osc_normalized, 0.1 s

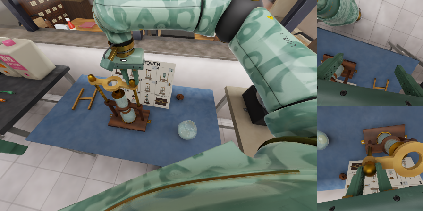R 468 -29 345, 2 -1 -100, 38 93 0, 25. L 318 322 373, 1 1 -100, 39 92 1, 110. Base. Camera 137 -25 635, 53 -18 -83, -33 -95 0

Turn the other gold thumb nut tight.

[0.001, 0.002, 0.000, 0.010, -0.002, -0.327, 0.80, 0.000, 0.000, 0.000, 0.000, 0.000, 0.000, -1.00, 0.000, 0.000, 0.000]
